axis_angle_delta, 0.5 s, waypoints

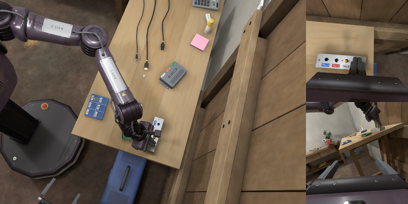R 419 -196 -7, 16 98 -10, 95 -18 -25, 110. L 686 102 42, 50 3 -87, 6 -100 0, 1. Camera 673 -115 1129, -5 34 -94, 93 36 8

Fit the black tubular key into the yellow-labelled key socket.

right position: 0.0 0.0 0.0; rotation: -0.74 -0.67 0.00 0.1
left position: -0.1 0.0 0.4; gripper: 1.3
